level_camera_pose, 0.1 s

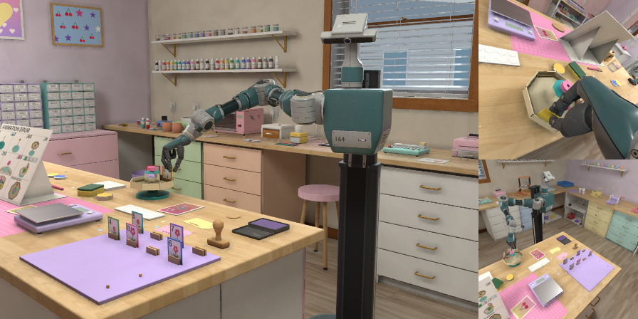R -262 349 1884, -9 99 -8, -99 -11 -13, 2, tips 14 35 125, 23 51 126, 7 53 126, -10 43 56, -22 42 51. Base. Camera 459, 0 16 99, 100 0 0
R435587721491599492401489487002t500500500i500500500m500500500r500500500l500500500 B500500500

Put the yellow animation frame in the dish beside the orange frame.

R434587721491599492401489487027t500488499i502521497m500514499r500498506l500499503
